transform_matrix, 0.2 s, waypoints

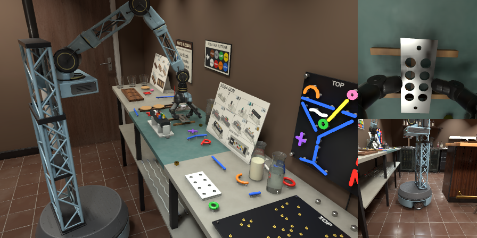R 643 -298 929, 0 0 -100, 96 -27 0, 45, tips 0 -36 158, 30 115 165, 0 32 160, -30 112 167. Base. Camera -292 -1566 1554, 54 76 -37, 81 -58 0
matrix: 0.271 0.963 0.001 0.643 0.963 -0.271 0.001 -0.298 0.001 0.001 -1.000 0.929; gripper: 0.045; thumb: 0.000 -0.036 0.158; index: 0.030 0.115 0.165; middle: 0.000 0.032 0.160; ring: -0.030 0.112 0.167
base: 0.000 0.000 0.000

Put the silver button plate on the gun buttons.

matrix: 0.271 0.963 0.000 0.641 0.963 -0.271 0.001 -0.298 0.001 0.000 -1.000 0.969; gripper: 0.030; thumb: 0.000 -0.032 0.156; index: 0.030 0.117 0.164; middle: 0.000 0.027 0.158
